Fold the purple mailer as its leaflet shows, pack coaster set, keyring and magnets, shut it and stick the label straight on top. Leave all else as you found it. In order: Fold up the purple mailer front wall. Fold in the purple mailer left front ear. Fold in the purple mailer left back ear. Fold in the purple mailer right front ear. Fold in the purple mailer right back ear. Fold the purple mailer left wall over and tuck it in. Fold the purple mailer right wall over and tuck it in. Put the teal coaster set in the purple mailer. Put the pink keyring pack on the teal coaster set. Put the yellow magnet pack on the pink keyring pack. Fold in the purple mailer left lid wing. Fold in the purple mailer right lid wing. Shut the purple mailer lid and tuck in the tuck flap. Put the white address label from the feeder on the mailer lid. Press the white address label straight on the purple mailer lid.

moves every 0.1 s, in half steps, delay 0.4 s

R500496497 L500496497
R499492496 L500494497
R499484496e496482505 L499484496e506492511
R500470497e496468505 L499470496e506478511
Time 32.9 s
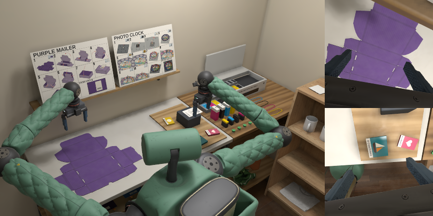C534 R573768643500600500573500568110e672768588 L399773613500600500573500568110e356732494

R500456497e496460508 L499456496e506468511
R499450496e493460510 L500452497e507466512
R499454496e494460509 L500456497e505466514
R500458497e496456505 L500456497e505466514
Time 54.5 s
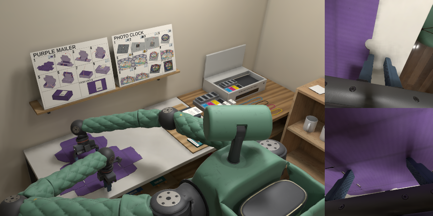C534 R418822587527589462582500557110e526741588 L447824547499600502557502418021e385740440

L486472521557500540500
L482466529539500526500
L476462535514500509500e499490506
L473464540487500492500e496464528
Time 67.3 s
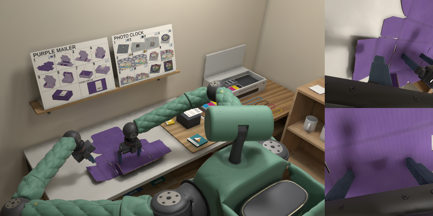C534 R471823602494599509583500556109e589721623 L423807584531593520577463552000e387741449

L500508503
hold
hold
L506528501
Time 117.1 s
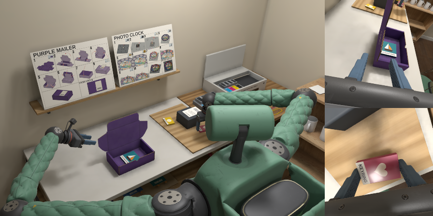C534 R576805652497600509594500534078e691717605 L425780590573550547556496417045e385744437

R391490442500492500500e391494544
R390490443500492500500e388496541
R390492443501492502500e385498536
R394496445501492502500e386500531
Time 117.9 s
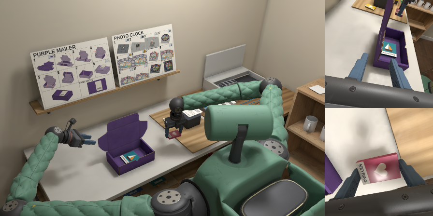C534 R528801628496600508589500545078e650713623 L425780590573550547556496417045e385743437

R396498448501492502500e378512504
R396502445501492502500e379512498
R402504449501494502500e385516494
R411504454500494500500e392516489
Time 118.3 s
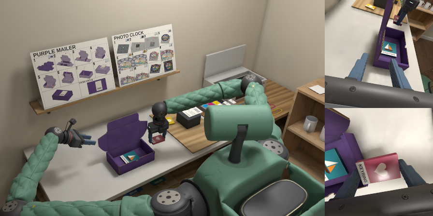C534 R503801616496600507587500549078e624713626 L425780590573550547556496417045e385743437

R427504462498494501500e408516487
R458502477
hold
R504496499501500502500
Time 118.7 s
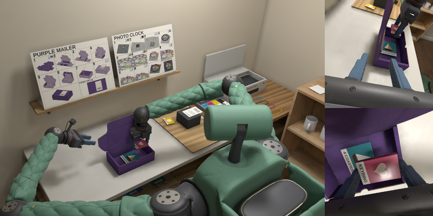C534 R481802605496600508584499554078e600713625 L424780590573549547556496417045e385743437

hold
hold
hold
hold
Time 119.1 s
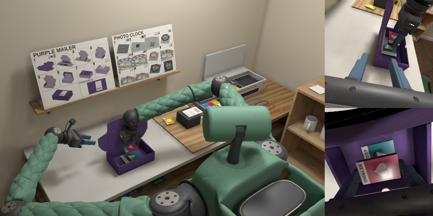C534 R472803601495600507583500556078e595714624 L424780590573549547556496417045e385743437

R504498502
R507498502
hold
hold
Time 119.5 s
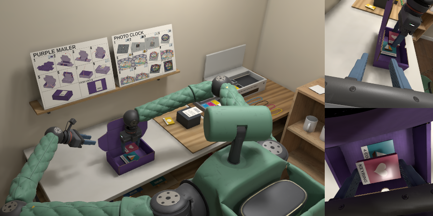C534 R472803601495600507583500556078e594714624 L424780590573549547556496417045e385744437

hold
hold
R503522500
R503546500
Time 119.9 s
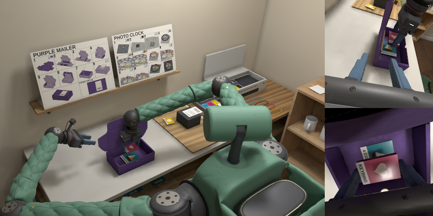C534 R473804602495600507583500556078e595714624 L425780590573550547556496417045e385744437

R502556499
R502552499e479534498
R502540499
R503524498
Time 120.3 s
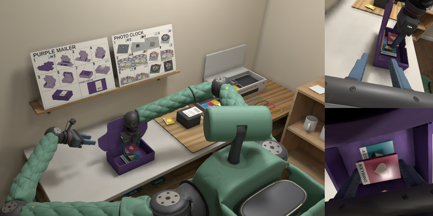C534 R473809602495600507583500556078e594718624 L424780590573549547556496417045e385744437

R503512498
R503504500500500500518
hold
R502498499
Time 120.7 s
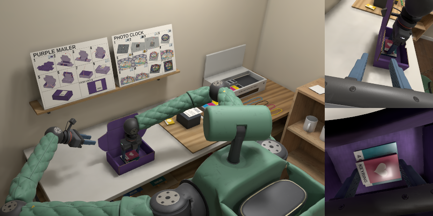C534 R473818602495600507583500556078e593722624 L424780590573549547556496417045e385743437

hold
hold
hold
hold
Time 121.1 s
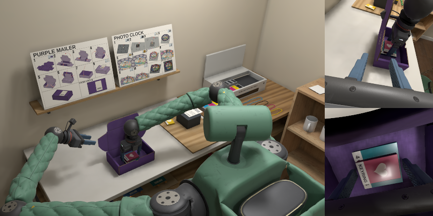C534 R473819602495600507583500556096e593723624 L424780590573550547556496417045e385743437

R504496499
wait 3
R503470498
R510440503500498500500
R538418524500488500500e543464508
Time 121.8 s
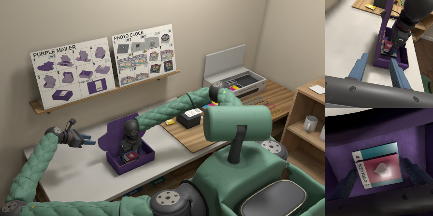C534 R473819602495600507583500556096e593723624 L424780590573550547556496417045e385743437

R572416549500474500500e577460510
R590426570500466503500e599466508
R598446584500460500500e602486506
R588458594500456500500e594494502
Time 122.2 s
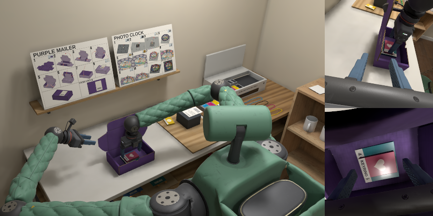C534 R476809604495600507581499559096e598717625 L424780590573549547556496417045e385743437

R584472605499452498500e582502499
R577484612499452498500e568512497
R569486616500452500503e552510496
R571494622502450499500e546514495
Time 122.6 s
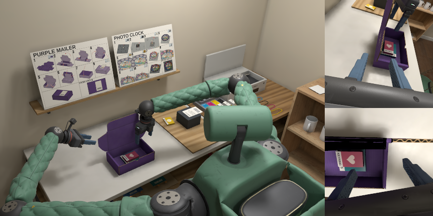C534 R495796621492600505560500580096e623710626 L425779590573550547556496417045e385743437

R570496623503450500500e530516497
R564502619500450500500
R560508620500450500500
R558516621503452500500e494528502
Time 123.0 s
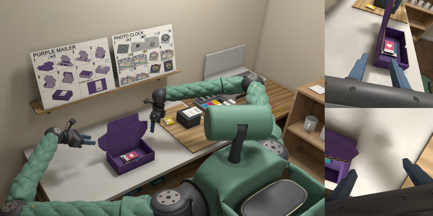C534 R511794647492600502527500596099e639712625 L424780590573550547556496417045e385744437

R554524615503454500500e476524505
R548540607502456499500 Le502500516
R537554590502462499500
R518568551503478500500
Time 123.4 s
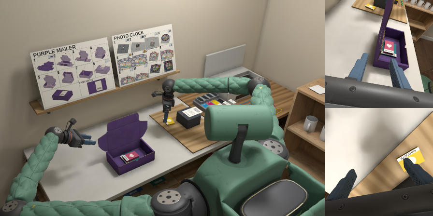C534 R524796673491600499491501600099e645716624 L425780590573550547556496417045e385743437

R504574512
R496542495
R498512494
R498496494
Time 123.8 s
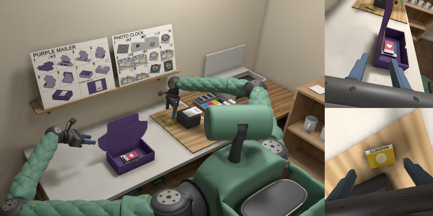C534 R533808692492600496465501594099e641722625 L425780590573550547556496417045e385742437

R499496496500498500500
hold
R499498498500500500500
R499500498
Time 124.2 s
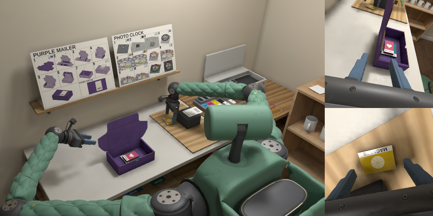C534 R532814692492600497465500594099e640725625 L425780590573550547556496417045e385742437

R498514497
R494528495500500500492
R494526495
R498514497
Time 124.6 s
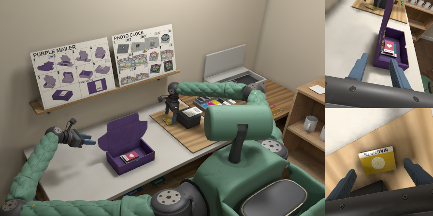C534 R532814692492600497464500593099e639725625 L425780590573550547556496417045e385742437

R502504499500502500496
hold
hold
R502496499501500502492
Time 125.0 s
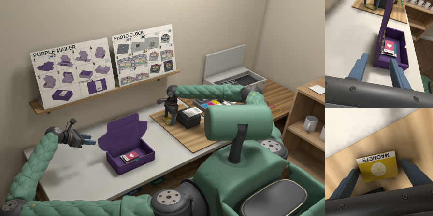C534 R531820692492600497464500593091e637728625 L425780590573550547556496417045e385742437

hold
R502496499500500500492
hold
R500496497
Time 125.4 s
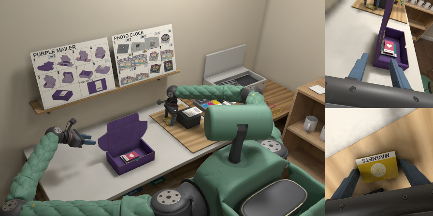C534 R531820692492600497465500594079e638728625 L425780590573550547556496417045e385742437

hold
R502496499500500500496
hold
hold
hold
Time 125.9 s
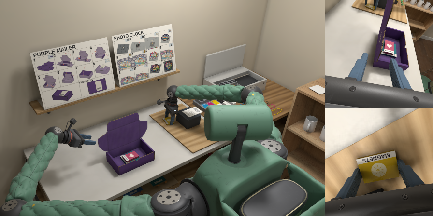C534 R531820692492600497465500594074e638728625 L425780590573550547556496417045e385742437

hold
R500496497
R499496496
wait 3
R503480498500500500506
R501464492500502500500e482488503
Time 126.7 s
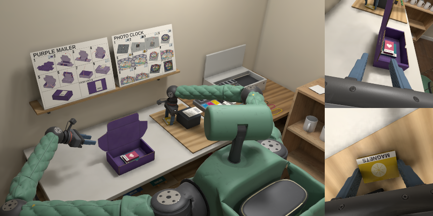C534 R530820691492600497465500594073e637728625 L425780590573550547556496417045e385742437

R489444458500516500500
R477434420500530500500
R472442396500538500500
R469458388500544500500e497480500
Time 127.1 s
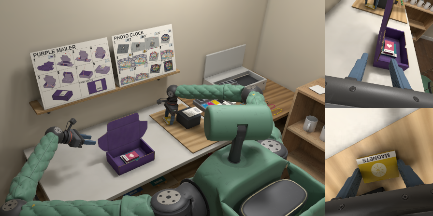C534 R531817691492600497466500594073e638726625 L425780590573550547556496417045e385742437

R465470384499548498500e487482502
R464478385497546500500e480488503 Le504510522
R460484383498546501500e471488504
R457488382500546500500
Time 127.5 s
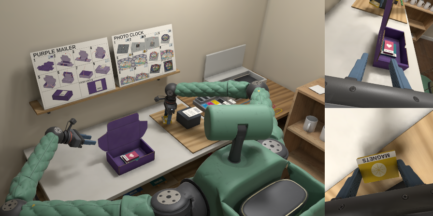C534 R524805671491600500493499600073e644719624 L425780590573550547556496417045e385742437

R452484389500546500500
R447490390498544501500
R439496396498542501500e424498509
R434498405499542498500
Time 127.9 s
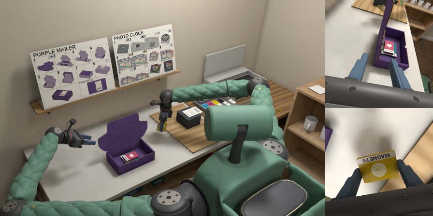C534 R515802646492600503528499596073e642715624 L425780590573550547556496417045e385743437

R425498414499538498500
R419502418498536501500e394508502
R415502426500534503500
R415504434501530502500
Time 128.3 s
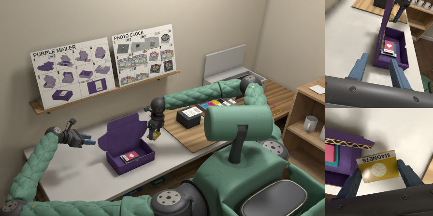C534 R502801624493600505558500582073e628713626 L425780590573550547556496417045e385743437

R420506440500528500500
R433506450500524500500e403514488
R460502470
R488496491500504503500
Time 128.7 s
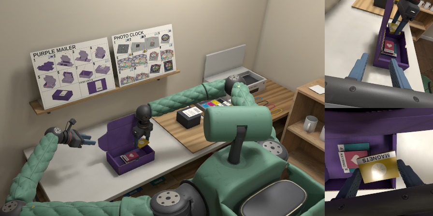C534 R483802607494600507576500565073e607714626 L424780590573549547556496417045e385743437

hold
R506496501
hold
hold
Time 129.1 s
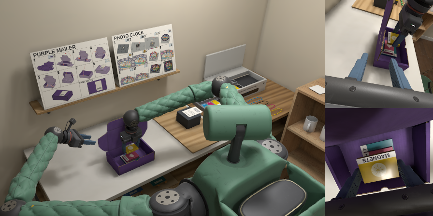C534 R473804601495600507583500556073e595715624 L424780590573549547556496417045e385743437

R502498499
R503498500
hold
hold
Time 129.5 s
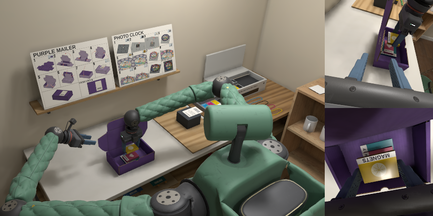C534 R473803601495600507583500556073e595715624 L424780590573550547556496417045e385743437

hold
hold
R502534499
R502566499
